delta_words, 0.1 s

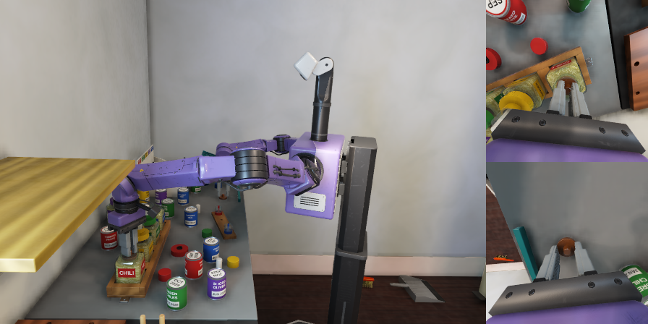R -76 601 1624, 0 100 0, -99 0 -13, 31. L -304 509 892, 0 100 0, -50 0 -87, 13. Base. Camera 627, 1 26 97, 100 -4 0

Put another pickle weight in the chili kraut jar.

R right 0 tipaway 0 L down 4 close 3 B500500500
